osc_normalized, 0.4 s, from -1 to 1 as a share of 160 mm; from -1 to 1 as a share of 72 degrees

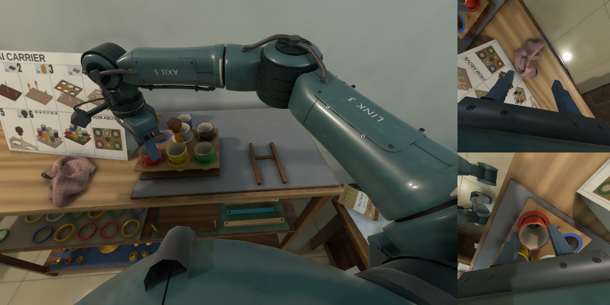R 466 107 894, 0 1 -100, 83 56 1, 51. L 444 367 1036, 12 -6 -99, -48 87 -11, 70. Base. Head -14 46. Camera 108 -20 1211, 67 -17 -72, -25 -97 0

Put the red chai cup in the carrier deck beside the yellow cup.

[-0.002, 0.001, -0.031, -0.003, 0.000, 0.000, 0.25, 0.000, 0.000, 0.000, 0.000, 0.000, 0.000, -0.28, 0.000, 0.000, 0.000, 0.000, 0.000]
